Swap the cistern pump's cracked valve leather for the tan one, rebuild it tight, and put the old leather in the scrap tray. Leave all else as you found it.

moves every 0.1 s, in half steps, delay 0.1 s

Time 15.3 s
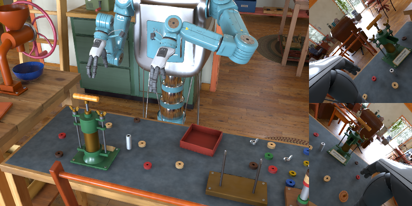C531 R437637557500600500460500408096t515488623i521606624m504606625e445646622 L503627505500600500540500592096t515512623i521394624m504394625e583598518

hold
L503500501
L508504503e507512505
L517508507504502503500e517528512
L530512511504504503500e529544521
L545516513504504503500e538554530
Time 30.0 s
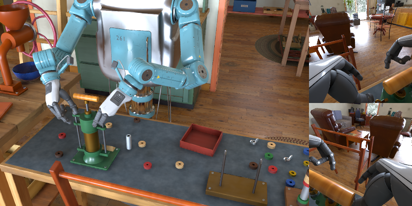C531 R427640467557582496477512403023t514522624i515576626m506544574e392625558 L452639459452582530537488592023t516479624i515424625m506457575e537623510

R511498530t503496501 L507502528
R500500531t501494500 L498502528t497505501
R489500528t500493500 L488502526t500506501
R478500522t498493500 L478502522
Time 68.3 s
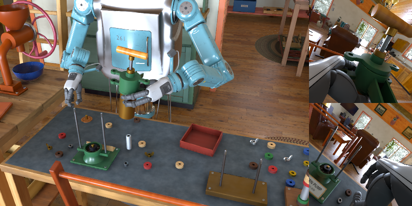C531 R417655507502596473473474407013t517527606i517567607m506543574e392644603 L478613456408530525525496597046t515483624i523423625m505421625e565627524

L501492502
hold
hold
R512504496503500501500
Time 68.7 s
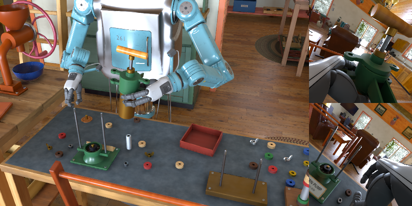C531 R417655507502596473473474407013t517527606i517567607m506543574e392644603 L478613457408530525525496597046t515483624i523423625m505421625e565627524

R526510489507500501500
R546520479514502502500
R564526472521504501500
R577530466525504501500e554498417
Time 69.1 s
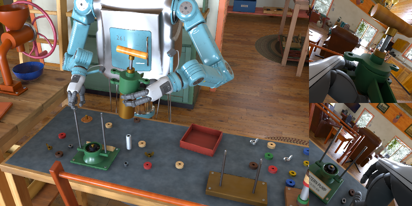C531 R424658504501598480473481406013t517527606i517567607m506543574e400646593 L478613457408530525525496597046t515483624i523423625m505421625e565627524

R581532461525502501500e532482403
R567532455521502503500e523474408 L501494502
R545528448517502503500e531476424
R524520441509502500500e528478441
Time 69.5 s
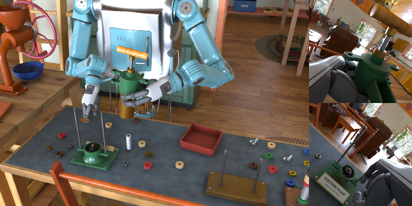C531 R439665495499600497471497404013t517527606i517567607m506543574e407642575 L478613457408530525525496597046t515483624i523423625m505421625e565627524

R505514435
R493512434
R490510440500500500500
R491508455
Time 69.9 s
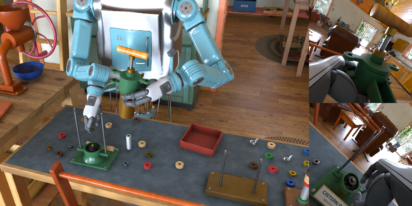C531 R440669483500600500470500405013t517527606i517567607m506543574e410638567 L478613457408530525525496597046t515483624i523423625m505421625e565627524

R495504471 Lt508460486
R496502488
hold
hold
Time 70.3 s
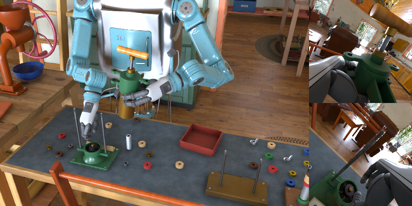C531 R438670476499600500470500405013t517527606i517567607m506543574e411636563 L478613457408530525525496597046t514483624i523423625m505421625e565627524

hold
hold
hold
R501498502
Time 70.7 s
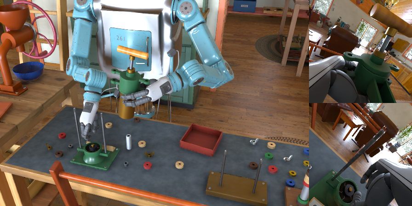C531 R438670476499600500470500405013t517527606i517567607m506543574e411636563 L478613457408530525525496597046t514483624i523423625m505421625e565627524

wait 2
R499508498
R497518495
R497528490
R497534490499500498500
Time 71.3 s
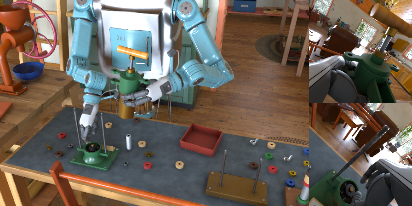C531 R438672475499600500470500405013t517527606i517567607m506543574e411636563 L478613457408530525525496597046t514483624i523423625m505421625e565627524

R499534494
R501530497
R502520499
R500512500
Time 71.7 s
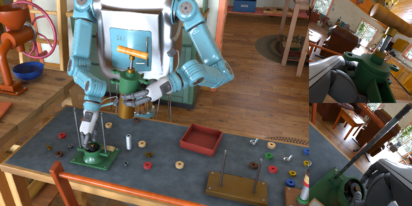C531 R438679474500600500470500405013t517527606i517567607m506543574e412636563 L478613457408530525525496597046t514483624i523423625m505421625e565627524

hold
R499502503
hold
hold
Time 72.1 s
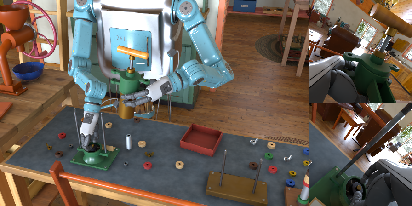C531 R438681474500600500470500405013t517527606i517567607m506543574e412636564 L478613457408530525525496597046t514483624i523423625m505421625e565627524

hold
Rt500505500i500495500
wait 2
Ri500495500
Ri500495500
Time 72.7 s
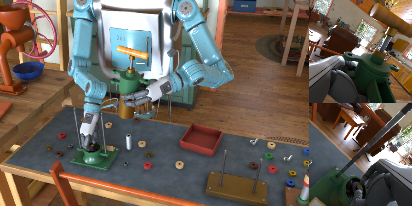C531 R438681474500600500470500405006t517532606i518562608m506543574e412636564 L478613457408530525525496597046t514483624i523423625m505421625e565627524

Rt500501500
Rt500502500i500495500
Rt500503500i500495500
Rt501504500i501495500
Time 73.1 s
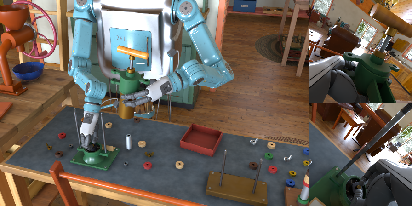C531 R438681474500600500470500405002t517533606i518557608m506543574e412636564 L478613457408530525525496597046t514483624i523423625m505421625e565627524

Rt501500500i500499500
Rt501501499i501498498
Rt500502498i500497497m500500497
hold
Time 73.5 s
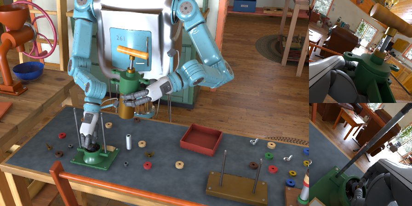C531 R438681474500600500470500405001t518534606i519556608m506543574e412636563 L478613457408530525525496597046t514483624i523423625m505421625e565627524

Rt500504499i500496499m500500497
Rt500503499m500500497
Rm500500497
Rm500500497
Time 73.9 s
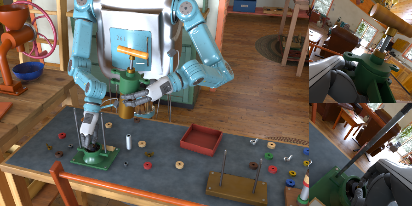C531 R438680474500600500470500405000t517534606i519555608m506543570e412636563 L478613457408530525525496597046t514483624i523423625m505421625e565627524

hold
R501494502
R501488502
R500476500t501504498i501496498
R499468503t501505498i501495498m500501499
